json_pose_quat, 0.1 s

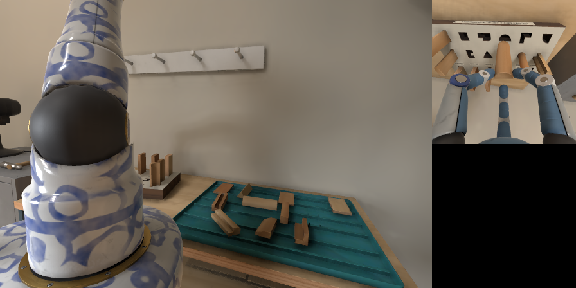R 456 383 183, 30 7 -95, 23 96 14, 32, tips 0 -27 147, 22 13 147, -17 10 145. Base. Camera -145 -261 314, 93 35 -15, 35 -93 3
{"arm": {"position": [0.456, 0.383, 0.183], "rotation": [0.147, 0.127, 0.980, 0.054], "gripper": 0.032, "thumb": [0.000, -0.027, 0.147], "index": [0.022, 0.013, 0.147], "middle": [-0.017, 0.010, 0.145]}, "base": [0.000, 0.000, 0.000]}

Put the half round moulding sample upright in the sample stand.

{"arm": {"position": [0.456, 0.385, 0.162], "rotation": [0.147, 0.129, 0.979, 0.057], "gripper": 0.017, "thumb": [0.000, -0.024, 0.146], "index": [0.019, 0.008, 0.145]}}
